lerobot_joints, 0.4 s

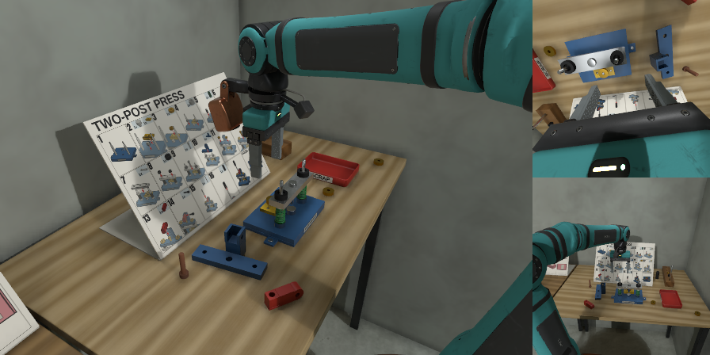R joints 38 -15 115 0 80 -25, 403 -269 171, 0 0 -100, 22 97 0, 80. Camera 245 383 530, 20 -84 -51, -97 -24 1
{"j1.pos": 38.0, "j2.pos": -15.4, "j3.pos": 115.3, "j4.pos": -0.3, "j5.pos": 80.1, "j6.pos": -25.0, "grip.pos": 72}

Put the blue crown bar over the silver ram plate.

{"j1.pos": 24.9, "j2.pos": -16.9, "j3.pos": 121.5, "j4.pos": 0.2, "j5.pos": 75.5, "j6.pos": -16.6, "grip.pos": 72}
